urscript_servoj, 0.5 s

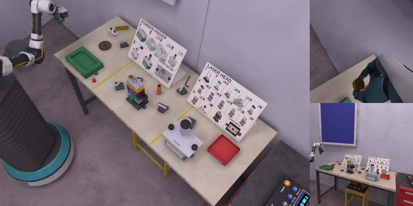R joints 51 1 94 1 -107 1, 596 -230 278, 0 0 -100, 100 -1 0, 10, tips 15 30 124, 15 65 125, 7 45 63, -10 43 56, -22 42 51. Torso joints 390. Base. Camera -627 -1248 1503, 53 16 -84, 29 -96 0
servoj([0.8938, 0.0140, 1.6446, 0.0144, -1.8728, 0.0093])
rq_move(228)
set_thumb([0.015, 0.030, 0.124])
set_index([0.015, 0.065, 0.125])
set_middle([0.007, 0.045, 0.063])
set_ring([-0.010, 0.043, 0.056])
set_little([-0.022, 0.042, 0.051])
set_torso([0.390])
set_base([0.000, 0.000, 0.0000])

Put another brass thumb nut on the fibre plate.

servoj([0.8919, 0.0189, 1.6503, 0.0198, -1.8753, 0.0111])
rq_move(255)
set_thumb([0.017, 0.042, 0.121])
set_index([0.016, 0.054, 0.122])
set_little([-0.021, 0.041, 0.051])
set_base([-0.005, -0.080, -0.1772])
